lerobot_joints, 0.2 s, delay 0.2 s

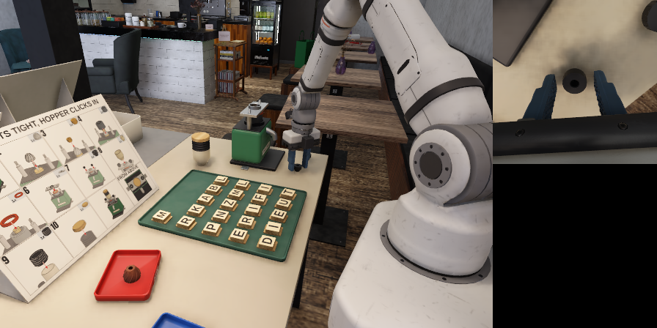R joints 42 45 106 0 29 -10, 453 -348 21, 1 0 -100, -52 -85 0, 42. Torso joints 506. Base. Camera 107 525 500, 47 -75 -46, -84 -54 2
{"j1.pos": 41.6, "j2.pos": 45.4, "j3.pos": 105.7, "j4.pos": 0.2, "j5.pos": 28.6, "j6.pos": -10.2, "grip.pos": 38, "t1.pos": 505.7, "forward.pos": 0.0, "left.pos": 0.0, "turn_left.pos": 0.0}

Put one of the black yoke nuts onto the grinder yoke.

{"j1.pos": 41.6, "j2.pos": 45.8, "j3.pos": 105.7, "j4.pos": 0.2, "j5.pos": 28.0, "j6.pos": -10.2, "grip.pos": 13, "t1.pos": 505.7, "forward.pos": 0.2, "left.pos": 0.0, "turn_left.pos": 0.0}
